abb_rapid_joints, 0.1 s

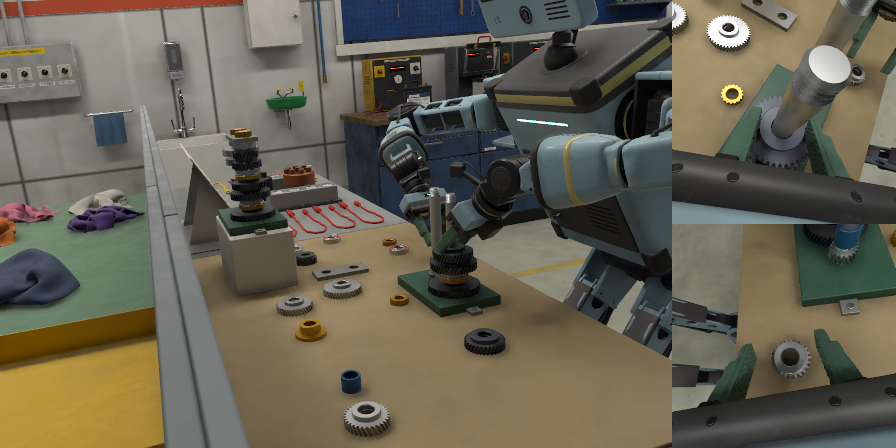R joints 109 63 -104 131 -77 38 -44, 350 -120 60, -8 71 -70, 99 11 1, 63. L joints 121 57 -105 129 -97 34 1, 437 94 121, 22 -68 -70, -95 -31 1, 48. Torso joints 393. Base. Camera 969 1089 475, -28 -93 -26, -95 31 -8
T_ROB_R: MoveAbsJ [109.0,63.3,-104.3,130.8,-77.5,37.7,-44.2], vmax, fine, tool0;
T_ROB_R: g_MoveTo 63.5;
T_ROB_L: MoveAbsJ [120.7,56.6,-104.6,128.9,-97.0,34.2,1.0], vmax, fine, tool0;
T_ROB_L: g_MoveTo 47.5;
Set_torso [392.8];
Set_base [0.0,0.0,0.0];

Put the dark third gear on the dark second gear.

T_ROB_L: MoveAbsJ [120.6,56.6,-104.7,128.7,-97.0,34.2,1.0], vmax, fine, tool0;
T_ROB_L: g_MoveTo 35.3;
